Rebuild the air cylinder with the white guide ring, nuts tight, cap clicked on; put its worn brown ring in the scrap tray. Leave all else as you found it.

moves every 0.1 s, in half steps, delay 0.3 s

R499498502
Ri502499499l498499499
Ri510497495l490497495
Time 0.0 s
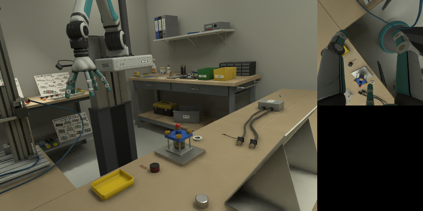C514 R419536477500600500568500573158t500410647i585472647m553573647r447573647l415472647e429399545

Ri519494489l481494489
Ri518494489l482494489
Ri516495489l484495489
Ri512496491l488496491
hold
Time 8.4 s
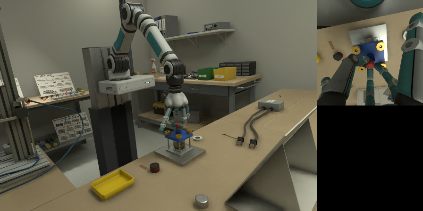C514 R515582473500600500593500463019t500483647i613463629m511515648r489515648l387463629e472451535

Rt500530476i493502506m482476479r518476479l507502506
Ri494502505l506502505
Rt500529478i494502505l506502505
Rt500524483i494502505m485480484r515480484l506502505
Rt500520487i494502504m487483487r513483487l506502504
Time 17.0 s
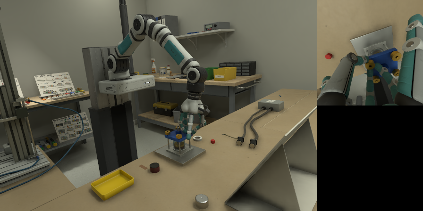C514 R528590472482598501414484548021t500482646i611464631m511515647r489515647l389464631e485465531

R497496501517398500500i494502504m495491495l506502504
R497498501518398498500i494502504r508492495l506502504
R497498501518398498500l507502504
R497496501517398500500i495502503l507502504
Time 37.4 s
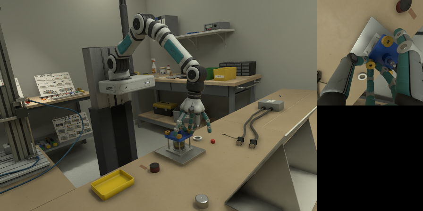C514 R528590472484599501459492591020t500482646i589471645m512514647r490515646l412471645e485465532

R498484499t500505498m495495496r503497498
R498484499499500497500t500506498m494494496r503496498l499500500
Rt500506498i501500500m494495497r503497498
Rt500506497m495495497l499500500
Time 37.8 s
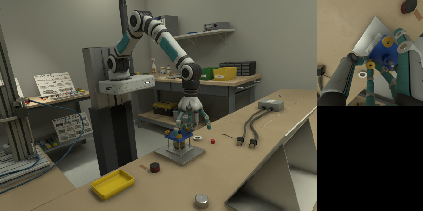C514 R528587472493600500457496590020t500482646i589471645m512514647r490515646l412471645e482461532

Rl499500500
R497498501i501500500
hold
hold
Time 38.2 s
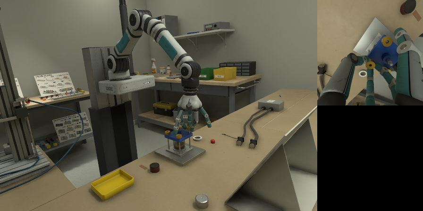C514 R528586472493600500457497590021t500482647i590471645m512515647r490515646l410471645e481459533

hold
R502480507500510500500
R507464515498526499500
R517466530496554499500
R527480542496580499500t500506497m495493496r504496497
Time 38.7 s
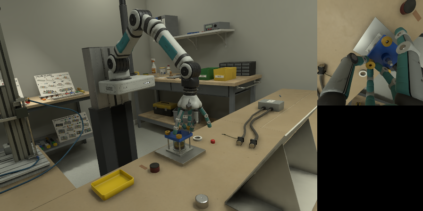C514 R528586472493600500458497591021t500482646i591471645m512515647r490515646l410471645e481459533

R531494548494590498500t500507496i499500500m494492495r504495497
R531504550494592498500t500508496r505495497l501500500
R529510549496592499500i499500500
R529514547497592497500
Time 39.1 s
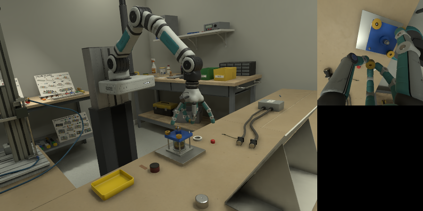C514 R533580479494600500503500600021t500482646i591471645m512515647r490515646l409471645e481455537

R529518547497592497500
R529522549496592499500
R529524547496592499500
R529526547497592497500
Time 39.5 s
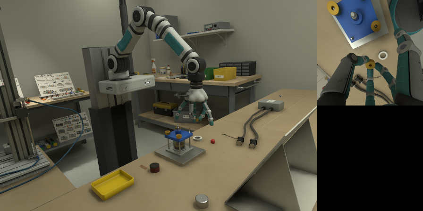C514 R540583490496600500566503575020t500482646i589471645m512515647r490515646l411471645e484454542

R529530549499592497500
R529534549499594497500
R529536547497594497500
R529540549499592497500
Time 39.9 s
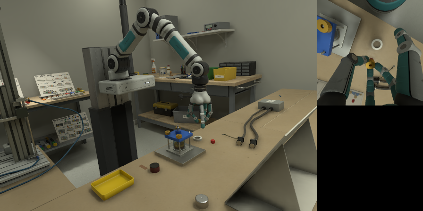C514 R547589500497600500599503515020t500482646i589471645m512515647r490515646l411471645e489456545

R529544547500592496500
R528550545500590496500
R523558541501578498500
R518562532501564498500
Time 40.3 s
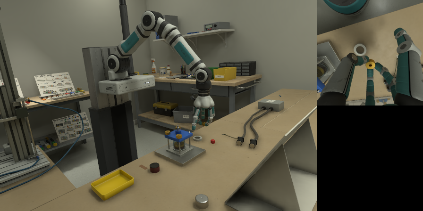C514 R554598511498600500585501448020t500482646i589471645m512515647r490515646l411471645e495460548

R510554519501538498500
R502540507499516497500t500506497m495494496r504496497
R499520502t500502499m498498499r501499499
R499506502t500499500m500501500r500501500
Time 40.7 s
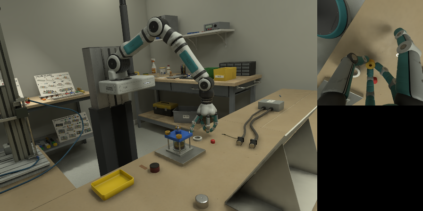C514 R559611519499600500546500411020t500482646i589471645m512515647r490515646l411471645e502468550

Rr500501500
Rt500499500m501501500r500501500
Rr500501500
Rt500497500m503503500r498503500
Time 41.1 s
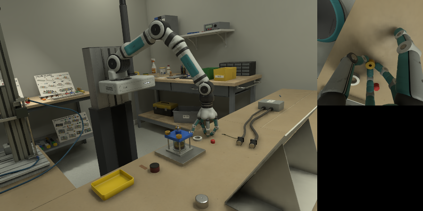C514 R559615520500600500543500410022t500481647i589471645m512515647r489516646l411471645e504471550

R496498499t500495500i508498496m504505500r497504500l492498496
Rt500494500i513496492m504506500l487496493
Rt500495500i513496492m502504500l487496492
R498494499t500499500i513496491m500501500l487496491
R498478499500502500500i509497493m499499500l489496492
R492456497500508500500i509497493r501499500l491497493
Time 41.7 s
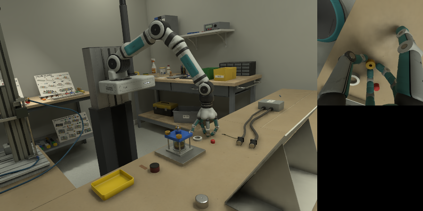C514 R559615520500600500543500410032t500476646i596469642m515519647r486519646l404469642e504471550

R475440482501536498500t500504498i504499497m497497498r502496498l497499497
R453434466501568496500t500501500i504499497m499500500r500499500l498499498
R439436452502590494500r499501500
R432440447502600494500m501501501r499502501
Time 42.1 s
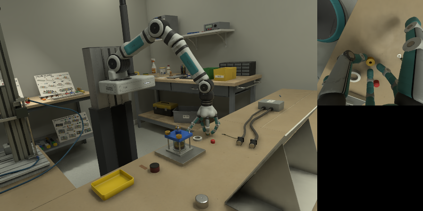C514 R559611519500600500541500409034t500475646i609465632m515520647r486520647l389464631e502468550

R430444446504604495500
R430448446507604494500
R430452446507606494500
R430456446507606494500
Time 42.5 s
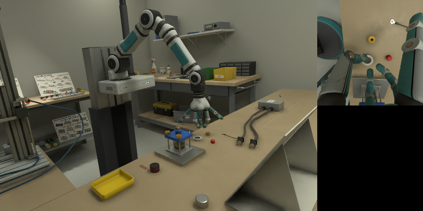C514 R547597510504600500480500402032t500476646i613464629m514520647r486519646l387463629e491456548

R432458447508604495500
R430462446510604495500
R430464446511604493500
R430468446513604494500
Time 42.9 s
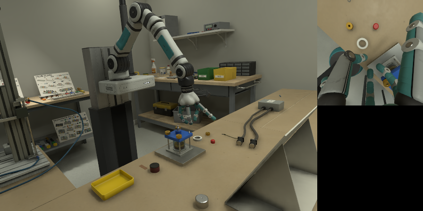C514 R533587498509600499416507447033t500476646i613464629m514520647r486520647l387463629e479448545

R432474447513604494500
R432480447515602495500
R436490453515596495500
R445504458512584496500
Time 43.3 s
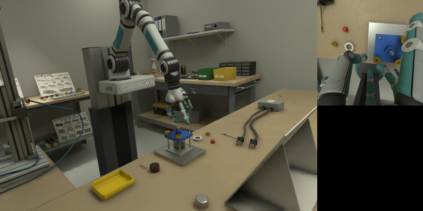C514 R518579486513599500404513523033t500476646i613464629m514520647r486520647l387463629e468443543

R464518472508556496500
R480524484504528500500
R492516497502510501500
R497504501
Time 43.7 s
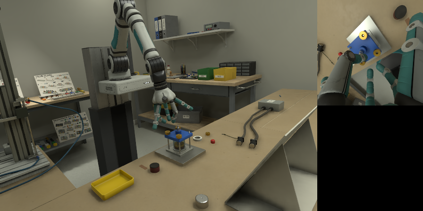C514 R507577476517599500438511578033t500476646i613464629m514520647r486520647l387463629e461443538

R499498502498500499500
hold
hold
hold
